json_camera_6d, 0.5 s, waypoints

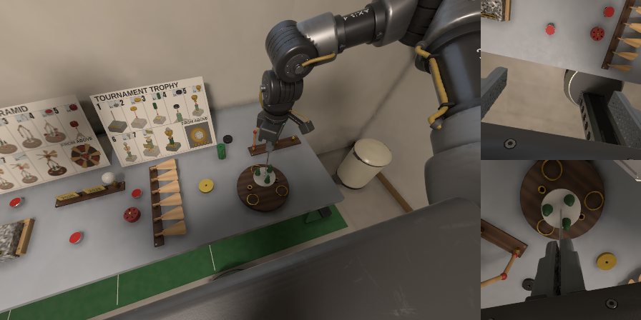R 91 -41 609, 0 58 81, -42 74 -53, 3. L -529 -27 315, 0 58 81, 96 -24 17, 110. Base. Head -17 54. Camera 1491, 0 -58 -81
{"right": {"position": [0.091, -0.041, 0.609], "rotation": [0.908, 0.339, -0.247, -0.419, 0.739, -0.528], "gripper": 0.003}, "left": {"position": [-0.529, -0.027, 0.315], "rotation": [-0.295, -0.777, 0.555, 0.955, -0.240, 0.172], "gripper": 0.110}, "base": [0.000, 0.000, 0.000], "head": [-0.300, 0.950]}

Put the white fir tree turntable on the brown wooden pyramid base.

{"right": {"position": [0.092, -0.019, 0.628], "rotation": [0.908, 0.337, -0.247, -0.418, 0.738, -0.530], "gripper": 0.000}, "left": {"position": [-0.528, -0.027, 0.316], "rotation": [-0.296, -0.778, 0.555, 0.955, -0.241, 0.172], "gripper": 0.110}, "base": [0.001, 0.000, 0.000], "head": [-0.300, 0.950]}
